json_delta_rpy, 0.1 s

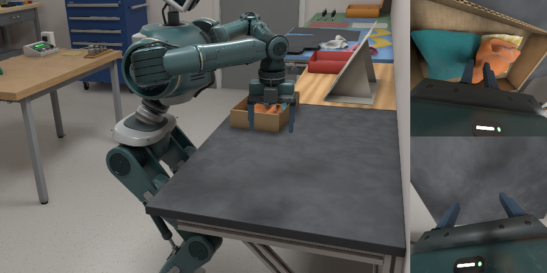R 431 -296 933, 0 0 -100, 99 15 0, 90. L 297 210 829, -2 -34 -94, -6 -94 34, 22. Base. Camera 689 -1390 1358, -35 86 -37, 93 36 -4

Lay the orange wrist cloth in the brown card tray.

{"left": {"position": {"x": 0.3, "y": 4.5, "z": 7.1}, "rotation": {"roll": 2.1, "pitch": -0.2, "yaw": 0.0}}}
